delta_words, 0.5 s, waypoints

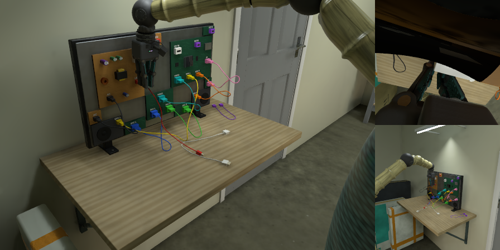R -146 326 990, -7 99 8, 73 0 68, 12. Camera 589, 1 45 89, 100 -1 0

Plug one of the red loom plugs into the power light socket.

R left 11 away 12 tipaway 1 tipleft 1 close 12
